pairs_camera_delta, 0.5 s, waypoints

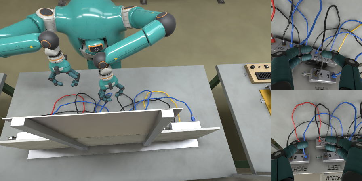R -337 -27 772, 1 72 69, 100 -5 5, 42, tips 0 -30 130, 12 29 131, -12 29 131. L -116 39 810, 10 69 72, 91 -35 21, 23, tips 0 21 130, 12 -20 131, -12 -19 131. Base. Camera 931, 3 -44 -90

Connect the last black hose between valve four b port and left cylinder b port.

R: position x=+0 y=+0 z=+0 thumb thumb_x=+0 thumb_y=+0 thumb_z=+1 index index_x=+0 index_y=+0 index_z=+0 middle middle_x=+0 middle_y=+0 middle_z=+0 | L: position x=+6 y=-12 z=-3 rotation rx=-0.1 ry=+1.4 rz=+2.8 grip=+19 thumb thumb_x=+0 thumb_y=+10 thumb_z=+0 index index_x=+0 index_y=-9 index_z=+0 middle middle_x=+0 middle_y=-10 middle_z=+0
